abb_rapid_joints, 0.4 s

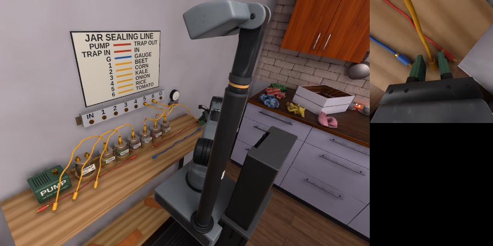R joints 65 68 54 40 69 46, 418 -489 31, 51 32 -80, 72 -67 19, 30. Torso joints 541. Base. Camera -214 551 757, 51 -68 -53, -76 -65 10
MoveAbsJ [64.5,68.1,54.0,40.3,68.5,46.1], vmax, fine, tool0;
g_MoveTo 29.6;
Set_torso [541.0];
Set_base [0.0,0.0,0.0];

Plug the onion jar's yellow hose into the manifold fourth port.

MoveAbsJ [64.5,68.0,54.1,40.3,68.5,46.1], vmax, fine, tool0;
g_MoveTo 0.0;
Set_base [0.2,0.0,0.0];
